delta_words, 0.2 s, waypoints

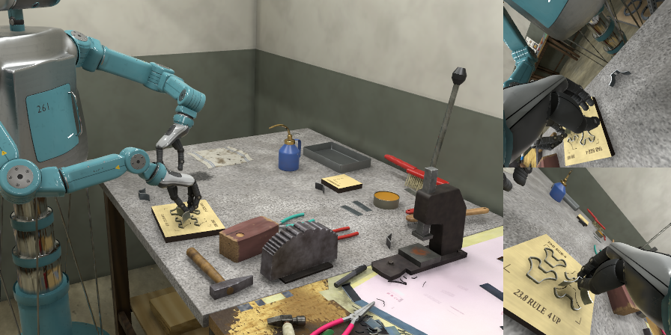R -169 654 1405, 21 97 8, 91 -23 36, 0, tips 15 40 124, 24 52 126, 6 52 125. L -231 604 1587, 21 97 -11, 81 -11 57, 24, tips 16 -27 124, 23 -66 125, 7 -66 125. Base. Camera 717, 1 35 94, 100 -2 0

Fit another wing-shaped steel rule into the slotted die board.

R down 7 cw 1 tipright 1t500507498i499497498m499496498 L right 0 close 1t500501500i500500500m500501500 B500500500
